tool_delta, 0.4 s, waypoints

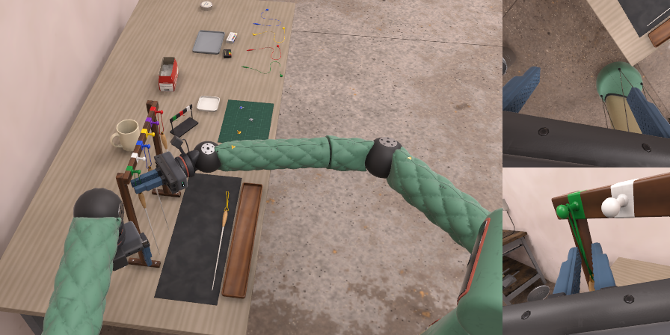R -302 1045 879, -87 0 -50, -50 0 87, 15. L -277 959 570, 0 100 0, 87 0 50, 110. Camera 1398, 0 74 67, 100 0 0

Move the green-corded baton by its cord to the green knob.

R502500488500500500513 L500500500500500500500
